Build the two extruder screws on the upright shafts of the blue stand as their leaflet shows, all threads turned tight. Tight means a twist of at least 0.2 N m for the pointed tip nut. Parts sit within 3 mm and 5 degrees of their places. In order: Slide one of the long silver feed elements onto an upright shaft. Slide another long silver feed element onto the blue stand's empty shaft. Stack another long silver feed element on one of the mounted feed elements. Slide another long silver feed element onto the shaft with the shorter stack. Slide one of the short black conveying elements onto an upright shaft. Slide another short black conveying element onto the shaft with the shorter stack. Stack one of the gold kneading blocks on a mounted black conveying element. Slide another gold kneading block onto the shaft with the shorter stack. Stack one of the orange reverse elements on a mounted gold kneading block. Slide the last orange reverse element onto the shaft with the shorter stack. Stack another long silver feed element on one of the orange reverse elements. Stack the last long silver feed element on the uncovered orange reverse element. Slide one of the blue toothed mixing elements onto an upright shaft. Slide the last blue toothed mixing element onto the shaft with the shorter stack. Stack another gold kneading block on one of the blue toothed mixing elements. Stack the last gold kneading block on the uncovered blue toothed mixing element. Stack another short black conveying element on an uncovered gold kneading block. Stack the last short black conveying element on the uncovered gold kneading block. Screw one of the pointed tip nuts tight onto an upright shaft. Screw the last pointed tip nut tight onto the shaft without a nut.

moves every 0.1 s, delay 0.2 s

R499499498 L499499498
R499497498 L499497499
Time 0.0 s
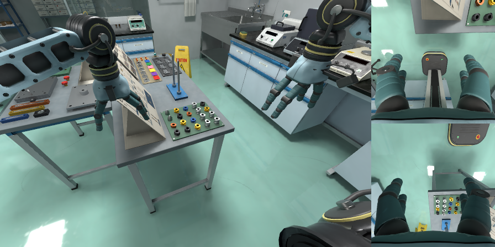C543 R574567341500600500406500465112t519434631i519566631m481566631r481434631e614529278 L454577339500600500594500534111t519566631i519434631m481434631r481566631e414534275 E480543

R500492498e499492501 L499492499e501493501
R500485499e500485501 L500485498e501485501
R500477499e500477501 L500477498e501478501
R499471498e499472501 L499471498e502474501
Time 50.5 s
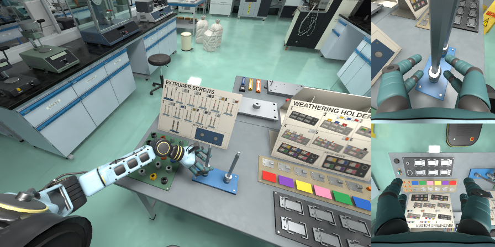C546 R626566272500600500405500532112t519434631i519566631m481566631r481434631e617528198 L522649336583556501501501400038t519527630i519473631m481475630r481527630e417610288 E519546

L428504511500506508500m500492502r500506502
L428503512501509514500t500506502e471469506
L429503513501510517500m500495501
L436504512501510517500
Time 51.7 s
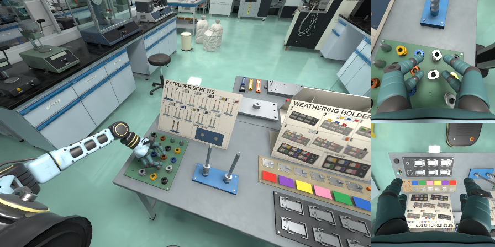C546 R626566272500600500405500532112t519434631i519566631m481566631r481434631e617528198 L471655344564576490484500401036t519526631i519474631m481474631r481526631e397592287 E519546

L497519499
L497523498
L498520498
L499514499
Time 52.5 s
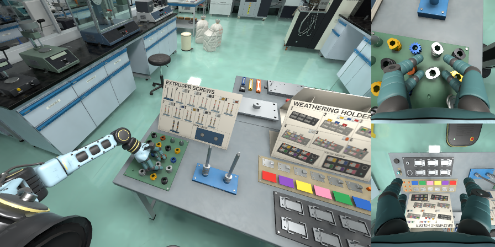C546 R626566272500600500405500532112t519434631i519566631m481566631r481434631e617528198 L470664344564576490484500401036t519526631i519474631m481473631r481526631e400596287 E519546

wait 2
Lm500508500r500492500
hold
Lm500508500r500492500
Lm500508500r500492500
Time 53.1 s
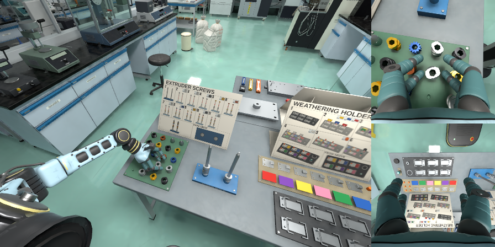C546 R626566272500600500405500532112t519434631i519566631m481566631r481434631e617528198 L470664344564576490484500401036t519526631i519474631m481475631r481525631e399596287 E519546

Lm500507500r500491499
Lm500508500r500490499
Lm500509499r500488497
Lr500486496
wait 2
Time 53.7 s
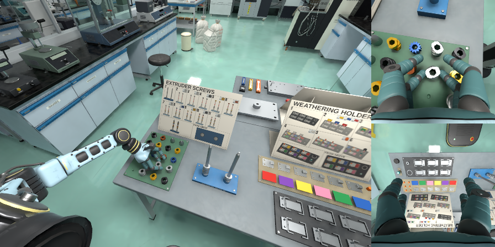C546 R626566272500600500405500532112t519434631i519566631m481566631r481434631e617528198 L470664344564577490484500401036t519526631i519474631m481479633r481520633e399596287 E519546

L500494500
L501486499
L503473498500498500500
L508462496500495500500
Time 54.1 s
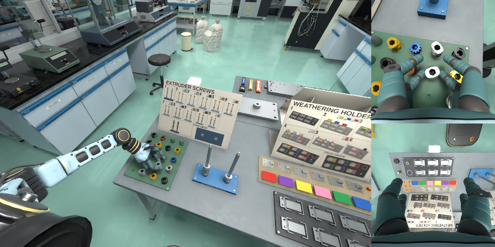C546 R626566272500600500405500532112t519434631i519566631m481566631r481434631e617528198 L470664344564577490484500401036t519526631i519474631m481478634r481519633e399596287 E519546

L520453492500489500500
L533450488500484500500
L544451484500480499500
L549453482500479499500
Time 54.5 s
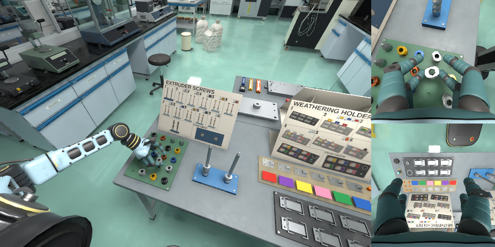C546 R626566272500600500405500532112t519434631i519566631m481566631r481434631e618528197 L473651343563577494491500400036t519526631i519474631m481477634r481518633e395590286 E519546

L551455481499478499500
L551455481499478498500
L551456481500478498500
L551455481500478499500
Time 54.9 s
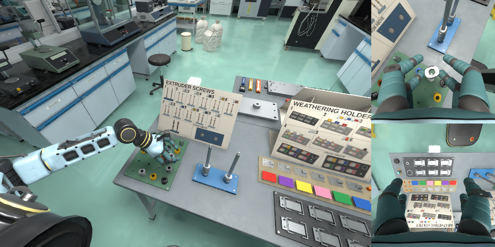C546 R626566272500600500405500532112t519434631i519566631m481566631r481434631e617528198 L490634338562578511516501401036t519526631i519474631m481477634r481518633e393587287 E519546

L551455481500477499500
L551455482500477499500
L553458484500477499500
L556462486500478499500
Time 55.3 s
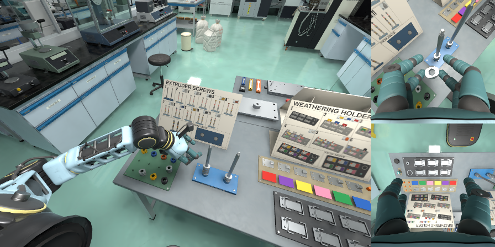C546 R626566272500600500405500532112t519434631i519566631m481566631r481434631e617528198 L509618331557577528543500410036t519526631i519474631m481477634r481518633e408598294 E519546

L561471491500478500500
L563480496500479500500
L556490500501482500500e572489507
L543497502501486500500e551488502
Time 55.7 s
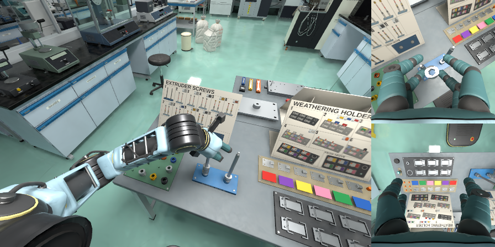C546 R626566272500600500405500532112t519434631i519566631m481566631r481434631e617528198 L529605327548577543567500426036t519526631i519474631m481477634r481518633e439605304 E519546

L526501502
L513501502500497499500
hold
hold
